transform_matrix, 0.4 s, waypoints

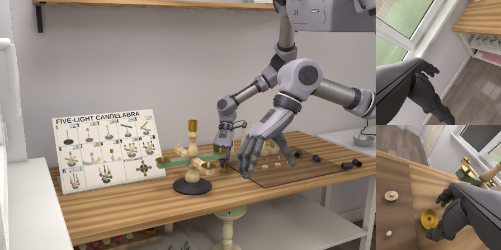R 201 -378 46, 0 1 -100, 42 91 1, 65, tips 15 6 125, 24 87 126, 5 87 125, -11 40 66, -27 38 59. L 317 326 303, -15 17 -97, -99 4 16, 96, tips 15 12 123, 26 -105 124, 5 -106 125, -16 -106 122, -40 -102 103. Base. Camera 652 1082 618, -18 -95 -26, -98 19 0
right matrix: -0.906 0.423 -0.002 0.201 0.423 0.906 0.008 -0.378 0.006 0.007 -1.000 0.046; gripper: 0.065; thumb: 0.015 0.006 0.125; index: 0.024 0.087 0.126; middle: 0.005 0.087 0.125; ring: -0.011 0.040 0.066; little: -0.027 0.038 0.059
left matrix: -0.065 -0.987 -0.148 0.317 -0.985 0.040 0.167 0.326 -0.158 0.157 -0.975 0.303; gripper: 0.096; thumb: 0.015 0.012 0.123; index: 0.026 -0.105 0.124; middle: 0.005 -0.106 0.125; ring: -0.016 -0.106 0.122; little: -0.040 -0.102 0.103
base: 0.000 0.000 0.000

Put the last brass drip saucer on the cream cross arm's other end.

right matrix: -0.906 0.423 -0.003 0.201 0.423 0.906 0.008 -0.378 0.006 0.006 -1.000 0.014; gripper: 0.066; thumb: 0.015 0.007 0.125
left matrix: -0.065 -0.987 -0.148 0.317 -0.985 0.040 0.166 0.326 -0.158 0.157 -0.975 0.304
